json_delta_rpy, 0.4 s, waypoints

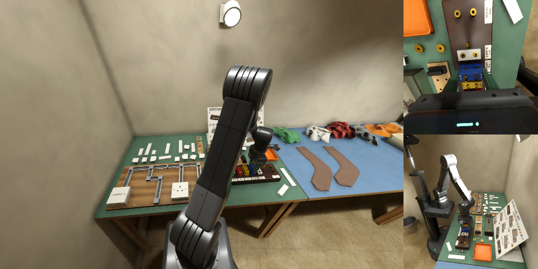R 403 -339 86, 0 0 -100, -100 -2 0, 53. Base. Camera -82 -8 704, 79 -6 -61, -7 -100 0

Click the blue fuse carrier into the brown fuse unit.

{"arm": {"position": {"x": -0.4, "y": -0.5, "z": -11.8}, "grip": 0.40}, "base": {"forward": 0.0, "left": 0.1, "turn_left": 0.0}}
